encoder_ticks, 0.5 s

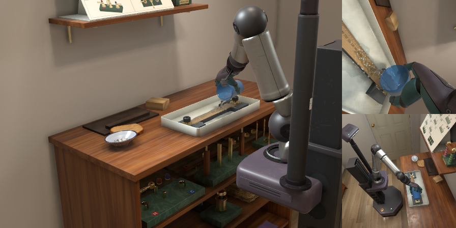R joints -32 21 -71 115 -112 -15 77, 480 -272 96, 2 -59 -80, 100 2 0, 65, tips 15 9 124, 23 89 126, 7 89 125, -10 43 56, -22 42 51. Torso joints 506. Base. Camera -575 1205 642, 65 -68 -34, -73 -68 -3
1682,2291,1237,3357,770,1882,2929,65,15,9,124,23,89,126,7,89,125,-10,43,56,-22,42,51,506,0,0,2048

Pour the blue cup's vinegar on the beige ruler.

1602,2251,1262,3408,785,2069,2868,50,15,22,124,23,84,125,7,81,124,-10,43,56,-21,41,51,506,0,0,2048
